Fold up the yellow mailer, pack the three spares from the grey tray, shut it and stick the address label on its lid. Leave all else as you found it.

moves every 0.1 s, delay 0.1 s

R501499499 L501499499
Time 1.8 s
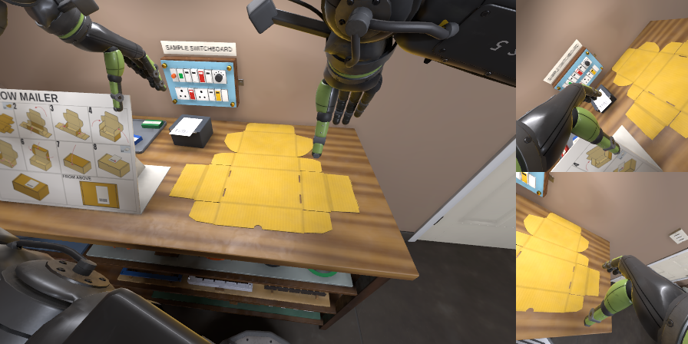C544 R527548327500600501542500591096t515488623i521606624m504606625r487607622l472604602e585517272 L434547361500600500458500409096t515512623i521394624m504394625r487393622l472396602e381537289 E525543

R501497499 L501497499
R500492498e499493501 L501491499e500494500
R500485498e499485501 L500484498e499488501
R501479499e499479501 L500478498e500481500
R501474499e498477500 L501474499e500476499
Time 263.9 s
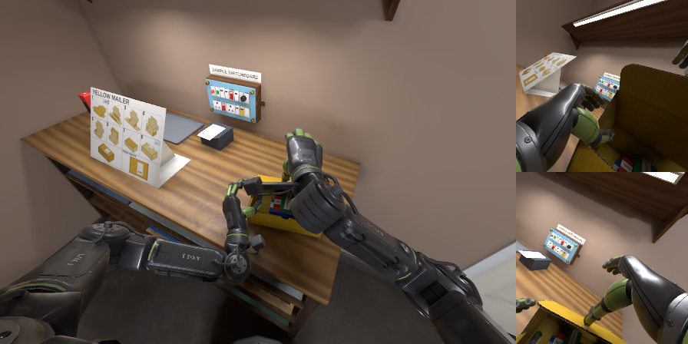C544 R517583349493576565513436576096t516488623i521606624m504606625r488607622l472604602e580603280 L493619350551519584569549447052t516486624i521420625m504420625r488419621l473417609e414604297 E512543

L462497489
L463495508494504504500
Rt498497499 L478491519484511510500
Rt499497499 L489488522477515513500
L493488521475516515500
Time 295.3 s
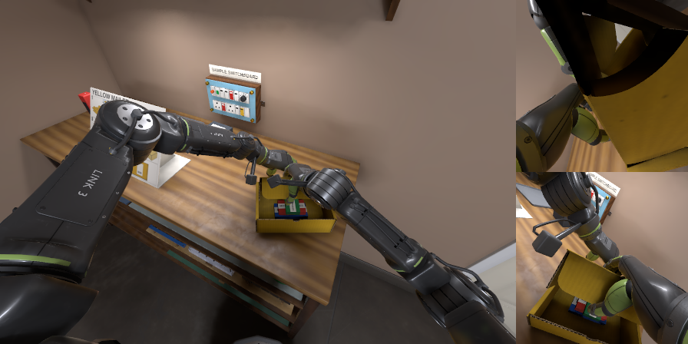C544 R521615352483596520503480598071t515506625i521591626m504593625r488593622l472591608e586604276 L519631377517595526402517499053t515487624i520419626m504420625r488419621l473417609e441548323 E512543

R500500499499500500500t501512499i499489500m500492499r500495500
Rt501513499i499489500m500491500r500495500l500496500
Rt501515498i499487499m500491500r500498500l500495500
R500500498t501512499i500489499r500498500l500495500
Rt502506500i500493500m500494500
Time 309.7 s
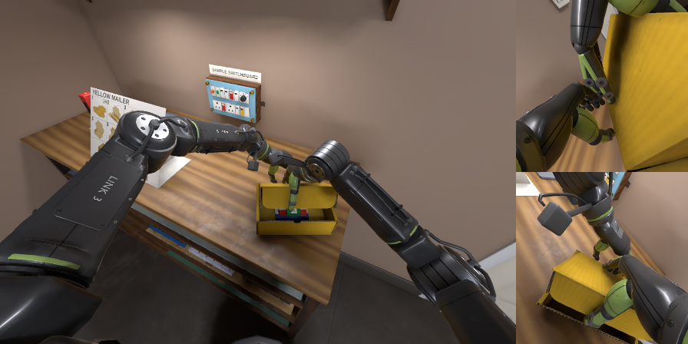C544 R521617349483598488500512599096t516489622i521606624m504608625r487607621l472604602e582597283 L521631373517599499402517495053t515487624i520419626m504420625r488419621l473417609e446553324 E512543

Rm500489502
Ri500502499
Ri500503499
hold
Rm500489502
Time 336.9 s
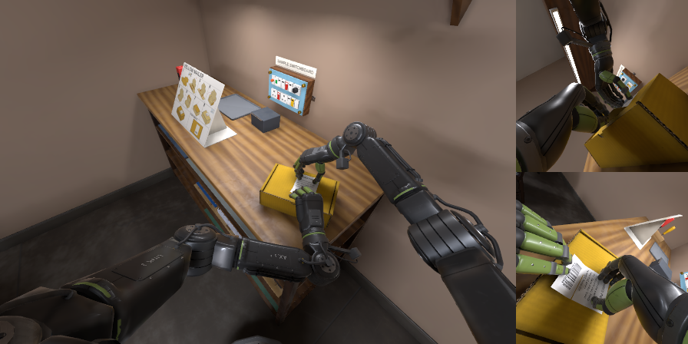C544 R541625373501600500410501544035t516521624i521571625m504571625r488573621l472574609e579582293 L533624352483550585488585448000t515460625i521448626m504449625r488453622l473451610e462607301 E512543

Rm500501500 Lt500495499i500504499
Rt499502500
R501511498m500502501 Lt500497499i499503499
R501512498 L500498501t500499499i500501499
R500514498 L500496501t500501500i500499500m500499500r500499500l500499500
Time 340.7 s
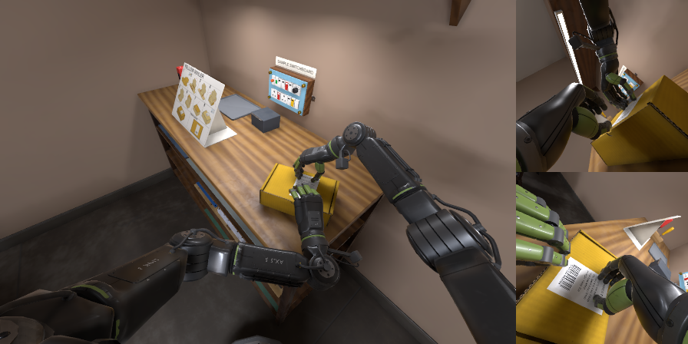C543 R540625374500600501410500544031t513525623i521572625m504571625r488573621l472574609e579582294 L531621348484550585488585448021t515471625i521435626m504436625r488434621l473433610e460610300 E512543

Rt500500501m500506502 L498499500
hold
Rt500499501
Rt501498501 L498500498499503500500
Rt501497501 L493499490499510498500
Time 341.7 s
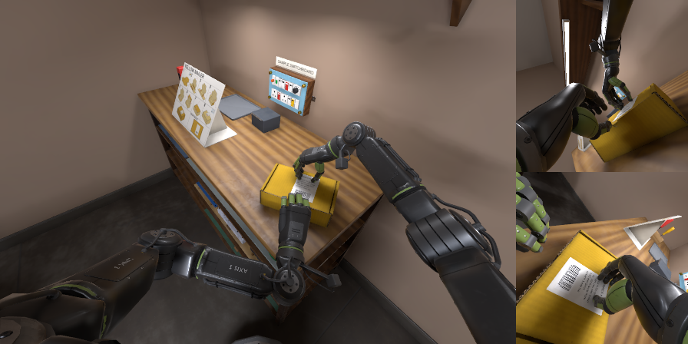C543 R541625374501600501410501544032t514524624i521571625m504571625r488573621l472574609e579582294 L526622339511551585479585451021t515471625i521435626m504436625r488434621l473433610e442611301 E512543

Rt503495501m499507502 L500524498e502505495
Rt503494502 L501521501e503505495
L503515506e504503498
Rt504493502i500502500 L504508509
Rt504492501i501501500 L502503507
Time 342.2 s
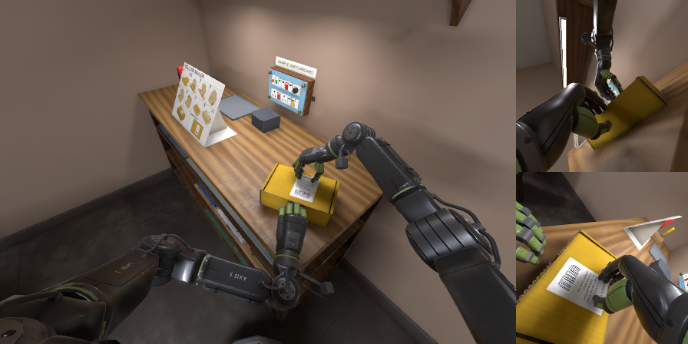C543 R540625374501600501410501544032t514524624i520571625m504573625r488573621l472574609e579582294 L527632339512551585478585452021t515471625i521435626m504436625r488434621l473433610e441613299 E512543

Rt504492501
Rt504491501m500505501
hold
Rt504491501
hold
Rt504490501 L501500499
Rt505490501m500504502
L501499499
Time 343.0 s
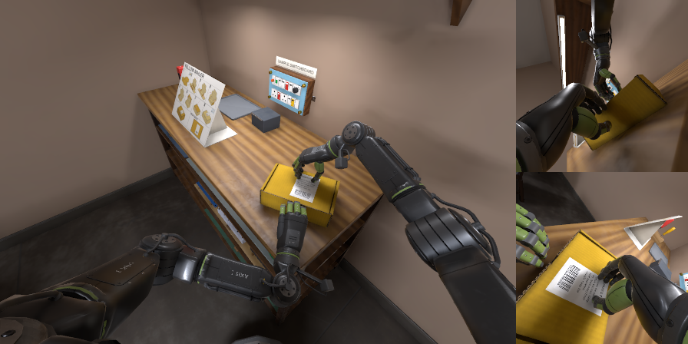C543 R540625374502600501410501544034t514523624i521572625m504573625r488573621l472574609e579581294 L527633341512551585478585452021t515471625i521435626m504436625r488434621l473433610e442613299 E512543

hold
Rm500504502
Rt504492501m500503501
R501514489t502501500i500498500m500499500
R497514481t501507499i500496499m500498499e514514488
R494514475t502509499i500495499e516516486
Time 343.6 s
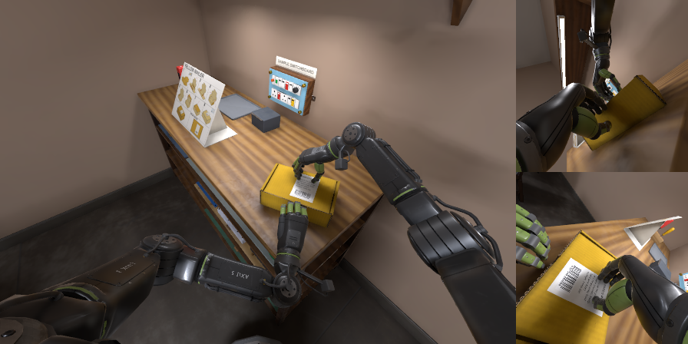C544 R540625372502600501410501544034t512523623i521571625m504572625r488573621l472574609e580582293 L528633340512551585478585452021t515471625i521435626m504436625r488434621l473433610e442613298 E512543

R492513474m500498500e514516486
R492512475t501502500i500501501
R491511475t502497501i500503501m500501501
R491511475t503494502i500504501
R491511476t503493502
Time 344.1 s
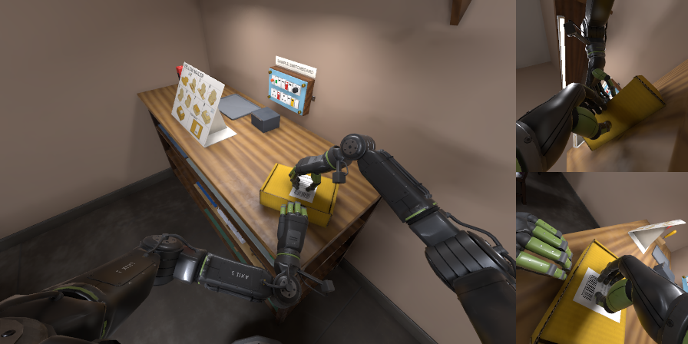C544 R535626361501600501410500544021t512531622i520566624m504569624r488573621l472574609e587588286 L527633340512551585478585452021t515471625i521435626m504436625r488434621l473433610e442613298 E512543

R494511482i501504501m500502501
Rt504493502
hold
hold
R500499495t504493502i500503501m500502501l500501500 L497494493t500509500i500492500m500491501r500491500l500491500
R503486494t504489502i500507501m500506501r500504501l500504500 L492487487499501500500t500513500i500487500m500486501r500490500l500488500
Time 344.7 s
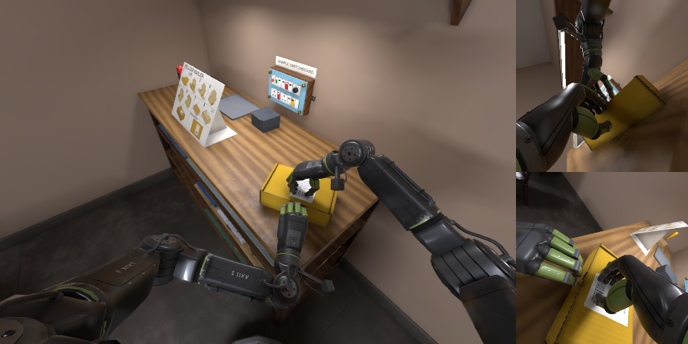C544 R533626357501600501410501544024t511530622i521568624m504570624r488573621l472574609e590590284 L527633340512551585478585452021t515471625i521435626m504436625r488434621l473433610e442613298 E512543

R516474493499503500500t501487501i500511501m500510501r500509500l500508500 L481477491493507501500m500488500r500489500l500489500
R531467491500506500500t500488500i500511500m500510500r500510500l501507500 L471467498487514503500e447470518
R539470489500508501500t500491500m500507500l501505500 L466464504485518503500e437456520
R542473488500508501500l500504500 L465466509484518503500e434448513
R544480486500508500500 L464470514484518503500e434442504
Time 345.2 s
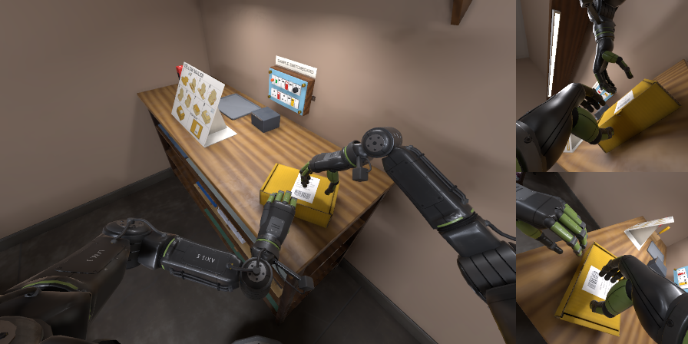C544 R545614353501600500414501551054t515513624i521582625m504582625r488583622l473583609e599586279 L517620337524565572466575444047t515484625i521422626m504422625r488422622l473420610e421602303 E512543

R546484485500508500500 L465473517485518502500e438439495
R547488483500508500500 L470478515487515502500
R545489483500507500500 L478483512490510501500
R538493485500506500500 L488491507494505500500
R529495489500505500500 L496496502498502500500
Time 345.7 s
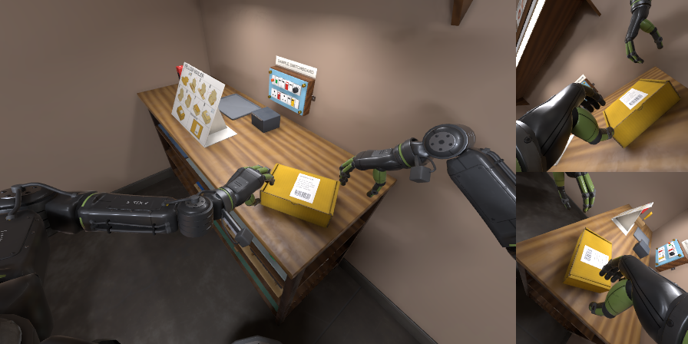C544 R570606345501600500423501563057t515511624i521583625m504583625r488583622l472586609e614583266 L501608343538581545446559439048t515484625i521422626m504422625r488422622l473420610e393574301 E512543

R516497494
hold
R499499500500500500500
hold
hold
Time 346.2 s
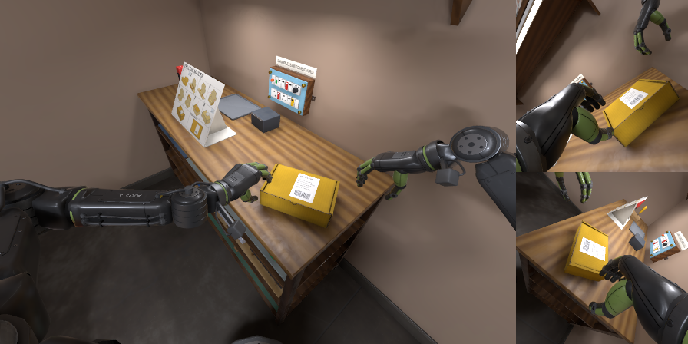C544 R578604342500600500426500567057t515511624i521583625m504583625r488583622l472586609e617581261 L500607344539582542445557439048t515484625i521422626m504422625r488422622l473420610e392572300 E512543

hold
hold
R500499499 L500499498
hold
hold
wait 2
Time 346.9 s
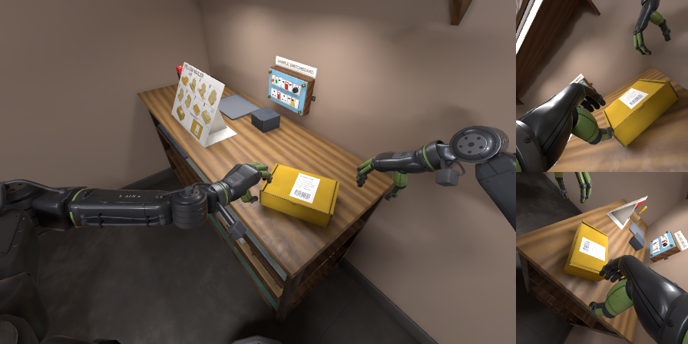C544 R578604342500600500426500567057t515511624i521583625m504583625r488583622l472586609e617582261 L500607344539582542445557439048t515484625i521422626m504422625r488422622l473420610e392572300 E512543

hold
hold
hold
hold
hold
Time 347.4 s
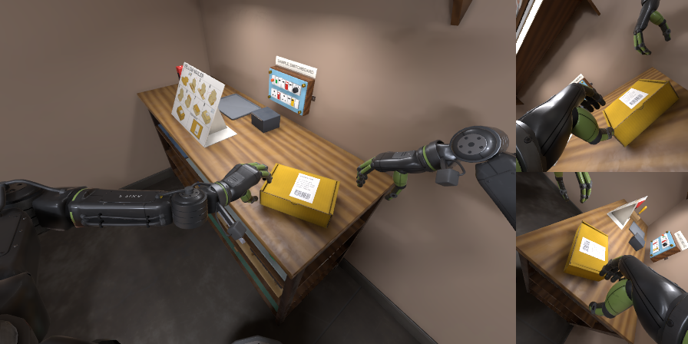C544 R578604342500600500426500567057t515511624i521583625m504583625r488583622l472586609e617582261 L500607344539582542445557439048t515484625i521422626m504422625r488422622l473420610e392572300 E512543

done
